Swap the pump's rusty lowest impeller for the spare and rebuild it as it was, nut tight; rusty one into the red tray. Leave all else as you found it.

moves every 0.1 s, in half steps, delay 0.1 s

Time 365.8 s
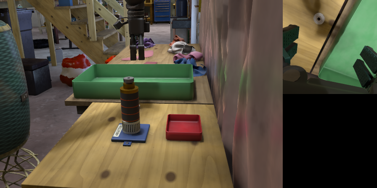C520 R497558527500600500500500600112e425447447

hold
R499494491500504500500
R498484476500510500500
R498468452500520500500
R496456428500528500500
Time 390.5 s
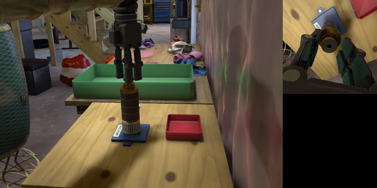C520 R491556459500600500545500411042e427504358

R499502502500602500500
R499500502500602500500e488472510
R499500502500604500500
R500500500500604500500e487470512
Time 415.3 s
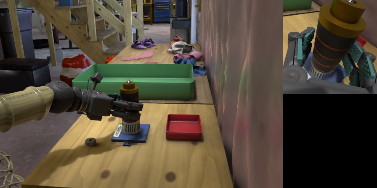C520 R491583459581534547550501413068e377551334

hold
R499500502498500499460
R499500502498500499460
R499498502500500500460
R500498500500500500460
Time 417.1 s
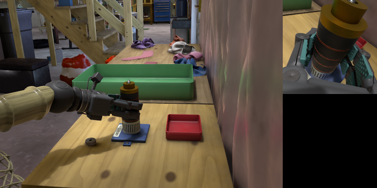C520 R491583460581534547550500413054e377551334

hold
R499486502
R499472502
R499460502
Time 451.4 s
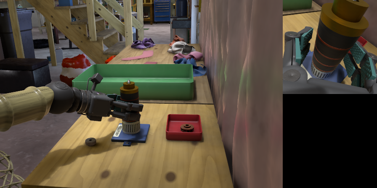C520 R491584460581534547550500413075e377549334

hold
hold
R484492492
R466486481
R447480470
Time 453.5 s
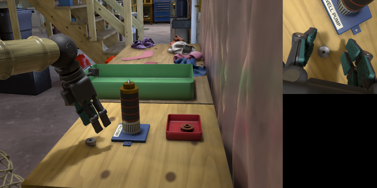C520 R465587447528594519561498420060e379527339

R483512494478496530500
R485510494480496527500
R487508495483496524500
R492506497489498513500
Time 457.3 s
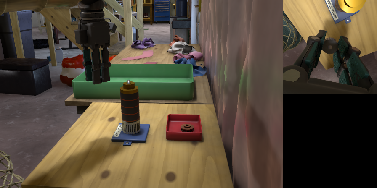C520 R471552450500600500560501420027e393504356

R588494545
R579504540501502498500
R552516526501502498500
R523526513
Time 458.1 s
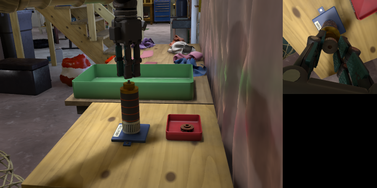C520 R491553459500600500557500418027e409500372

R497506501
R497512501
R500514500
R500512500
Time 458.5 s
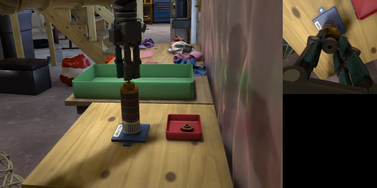C520 R491555459500600500558500418027e409500372

hold
R500502500
hold
hold
R500502500500544500500e497496501
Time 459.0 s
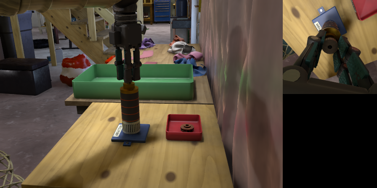C520 R491556459500600500558500418027e409501372

R500502500498590499500
R500502500498604499500e490472509
R500502500498606499500
R500502500498606499500e489470513
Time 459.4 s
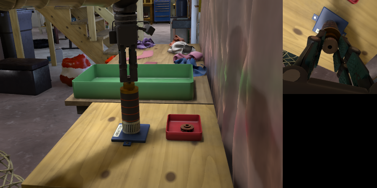C520 R491556459500600500498500400027e408498373

R500502500498604499500
R500502500498604499500
R500502500498606499500e489464519
R500502500497604501500
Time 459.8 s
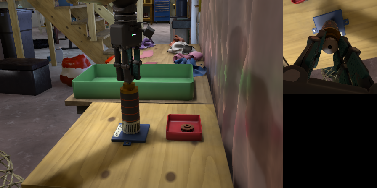C520 R491556460500600501427501432027e405490376

R500502500497604501500e487464523
R500502500497604501500
R500502500497604501500e487460529
R500502500497604501500
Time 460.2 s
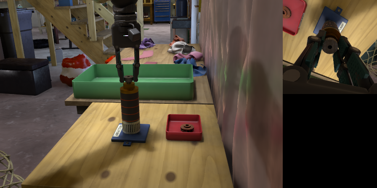C520 R491556460500600501400500504027e402482380

R500502500497604501500e487458536
R500502500497606501500
R500502500499606502500
R500502500499604502500e486456544
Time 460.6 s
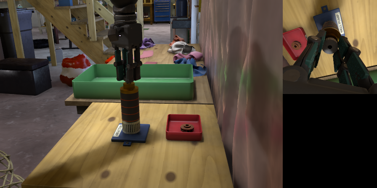C520 R491557460500600501434500575027e398473388

R500502500499604502500
R500502500499604502500e485456552
R500502500499604502500
R500502500500604500500e484458562
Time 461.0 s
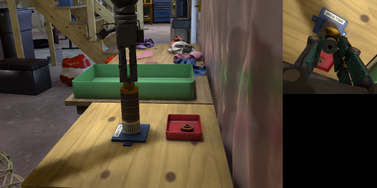C520 R491557460500600501507499600027e395463398

R499502502498604499500e485460565
R499502502498604499500
R499502502500604500500
R499502502497604501500e485466582
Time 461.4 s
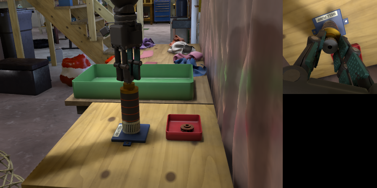C520 R491557460500600501577500564027e391454412

R499502502497604501500
R499502502498604499500
R501502503497604501500e489476594
R501502503497604501500
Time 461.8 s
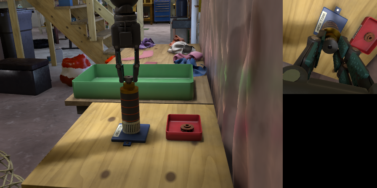C520 R491557460500600500599500490027e387446431

R501502503498604499500e492486597
R501502503498604499500
R501502503498604499500
R501502503497604501500e498502599
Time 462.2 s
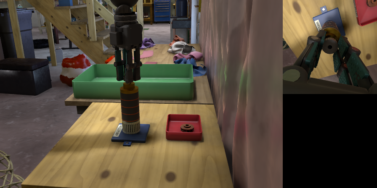C520 R491557460500600501562500422027e385443451

R501502503498596499500
R501502503498560499500
hold
hold
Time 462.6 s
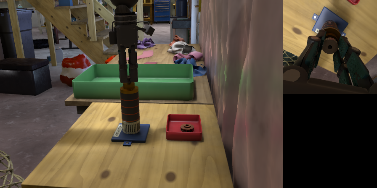C520 R491557460500600500510500400027e385444469

hold
R501502503500454500515
R501502503500410500500e503494416
R501502503500394500500
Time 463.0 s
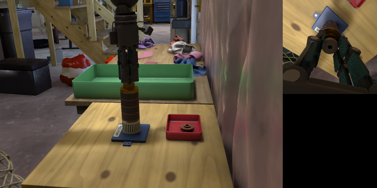C520 R491557460500600500532500405034e385444466

R500500500500394500500e507502400
R499500502500394500500
R500500500500396500500e511512402
R500500500500396500500
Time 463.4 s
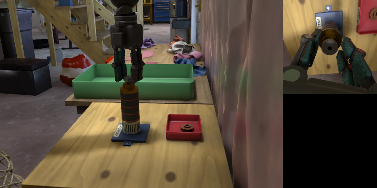C520 R491557460500600500591500458042e386444445

R500498500502396501500
R498500499501396503500e515528407
R500500500499396502500
R500500500500396500500e518536417
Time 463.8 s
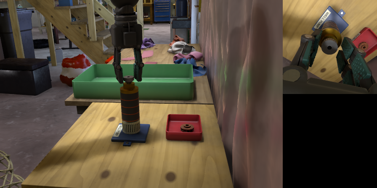C520 R491557460500600500593500536042e389448424

R499500502502396501500
R500500500502398501500e519544424
R500500500500398500500
R499500502500396500500e519546437
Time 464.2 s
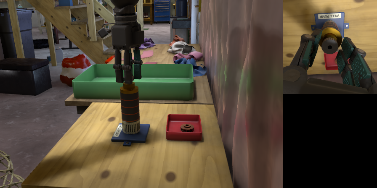C520 R491557460500600500540500592042e392457407

R499500502499396502500
R500502500501396503500e521548444
R499500502502396501500
R500500500500396500500e519546454
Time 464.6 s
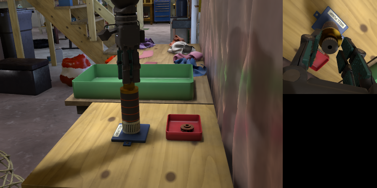C520 R491557460500600500462500592042e396467394

R499500502500396500500
R500500500502396501500e518546462
R500500500500396500500
R499500502500396500500e517542472
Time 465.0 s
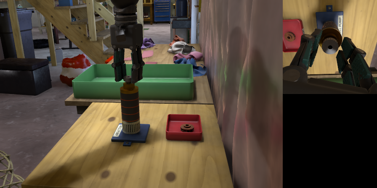C520 R491557460500600500407500537042e400477385

R499500504499396502500
R500500500499396502500e515540476
R500500500502396501500
R500500500502396501500e513538477
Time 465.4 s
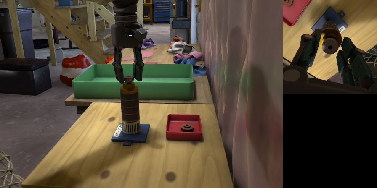C520 R491557460500600500409500459042e404486379

R500500500500396500500
R499500502500396500500e513534483
R497500501500396500500
R500500500500396500500e512534485
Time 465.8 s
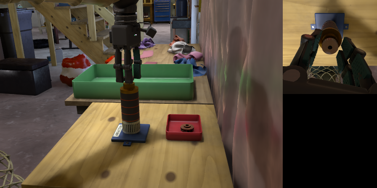C520 R491557460500600500465500406042e406493375

R499498502500396500500
R499500502501396503500
R499500502499400502460e512530491
R500500500500432500460
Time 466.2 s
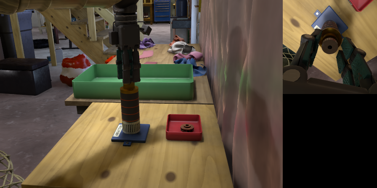C520 R491557460500600500543500410042e409500372

R500500500500466500460
hold
hold
R500498500500500500500
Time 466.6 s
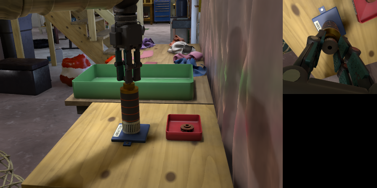C520 R491557460500600500563500422028e410503371

hold
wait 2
R500498500500544500500
R500500500500590500500e492478505
R500500500500604500500
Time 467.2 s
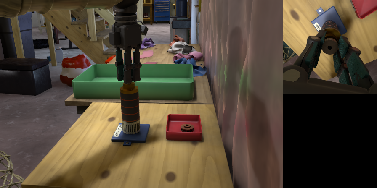C520 R491557460500600500544500410028e409501372

R499500502500604500500e488472509
R499500502500604500500
R499500502498606499500e487470512
R499500502498606499500
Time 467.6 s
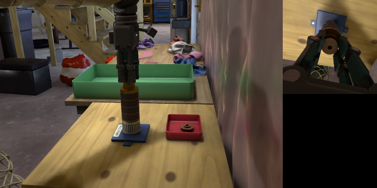C520 R491557459499600500466500406028e407495374

R499500502500604500500
R499500502498604499500e487464517
R499500502498604499500
R499500502498604499500e486464520
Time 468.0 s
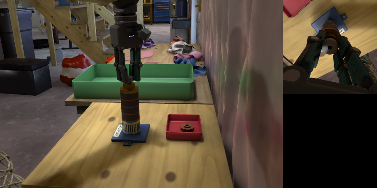C520 R491557459500600500409500459028e404488378

R499500502498606499500
R499500502498606499500
R499500502498604499500e485460531
R501500503498604499500
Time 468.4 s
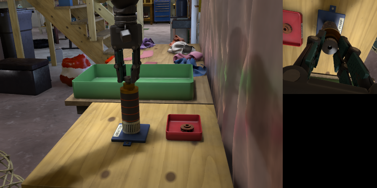C520 R491557459500600500407500537028e401479383

R501500503498604499500e484458537
R501500503498604499500
R501500503498604499500e483452547
R502500501498606499500
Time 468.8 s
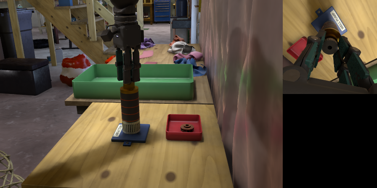C520 R491557460500600501462499592028e397470390

R502500501498604499500e482454555
R502500501497604501500
R502500501497604501500e482454566
R502500501498604499500
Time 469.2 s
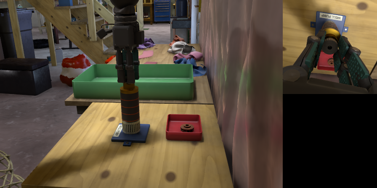C520 R491557460500600501540499592028e393460402

R502500501497604501500e483458577
R500500500497606501500
R500498500497606501500e484464586
R500498500497604501500
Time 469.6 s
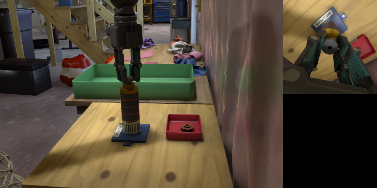C520 R491557460500600501594499535028e389451418

R500498500497604501500e490472592
R500498500497604501500
R499498502497604501500e491484599
R499498502497604501500
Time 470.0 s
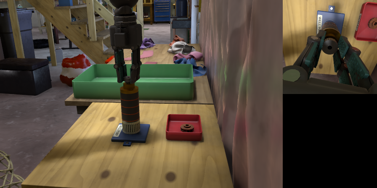C520 R491557460501600501590500457028e386445437

R499498502499604502500e495494600
R499498502499604502500
R499498502499596502500e499504591
R499498502499560502500
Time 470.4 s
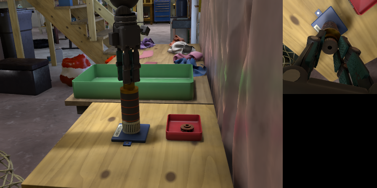C520 R491557460500600500533500406028e385443459

hold
R497498501500502500500
hold
hold
R499498502500456500514e503496458
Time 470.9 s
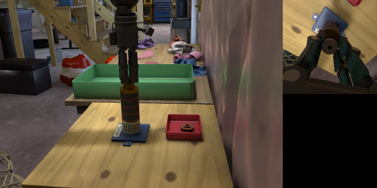C520 R491557460500600500516500401028e385444466

R499498502499412502500
R498498499500396500500e504500401
R500502500500394500500
R500500500500396500500e509510401
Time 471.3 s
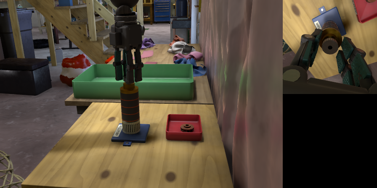C520 R491557460500600500571500429042e385443452

R500500500502396501500
R500500500502396501500e514520405
R500500500500398500500e514526409
R499500502500398500500
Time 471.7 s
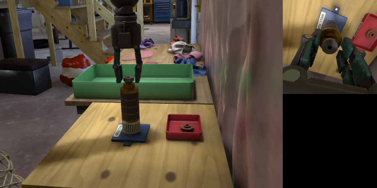C520 R491557460500600500600500501042e387446431

R500500500499398502500e518534417
R500500500499396502500
R500500500502396501500
R499500502502398501500e518544428
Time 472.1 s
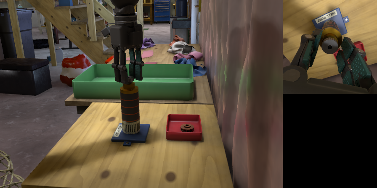C520 R491557460500600499576501565042e391453413

R499500502500398500500
R500500500500396500500e521548437
R499500502499396502500
R500500500501398503500e521548448
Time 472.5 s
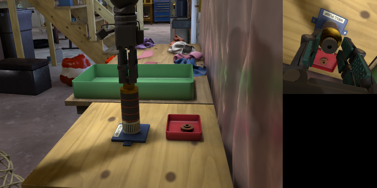C520 R491557460500600500497500600042e395463398

R499500502502398501500
R500502500502398501500e518546458
R499500502500396500500
R499500502500396500500e518544464
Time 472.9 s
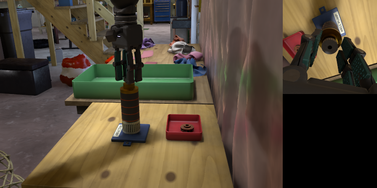C520 R491557460500600500427500569042e399473388

R500500500500398500500
R500500500500398500500e517542472
R499500502500396500500
R499500502499396502500e515540478
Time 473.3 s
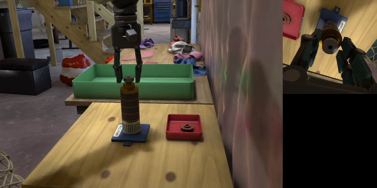C520 R491557460500600500400500496042e402482381

R499500502501396503500
R500500500502396501500
R500500500500396500500e511534481
R499500502500398500500
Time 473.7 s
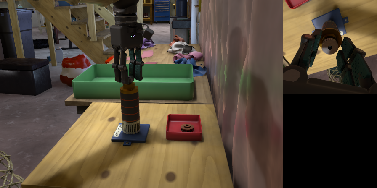C520 R491557459500600500433500426042e405490376

R499500502500398500500e514534486
R500500500500396500500
R500500500502396501500
R499500502502396501500e512530490
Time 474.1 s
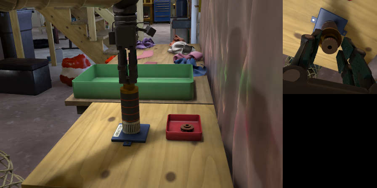C520 R491557459500600500505500400042e408498373

R499500502500402500460
R500500500500434500460
R499500502500466500460e505512498
hold
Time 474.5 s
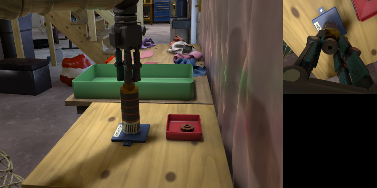C520 R491557460500600500561500421028e410503371

R500498500
R500498500500500500500
hold
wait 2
R499498502500544500500
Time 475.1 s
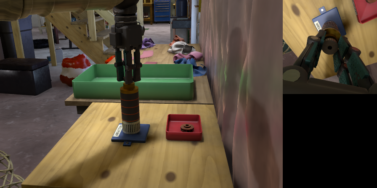C520 R491557460500600500564500423028e410504371

R499498502500588500500e493478508
R500498500498604499500
R500498500498604499500e490470511
R499498502498604499500
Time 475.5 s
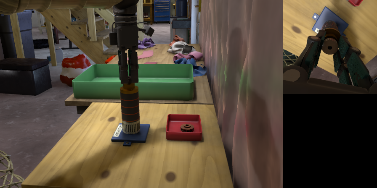C520 R491557460500600500506500400028e408499372

R499498502498604499500e490468516
R499498502498604499500
R499498502498604499500e489466517
R499498502497604501500
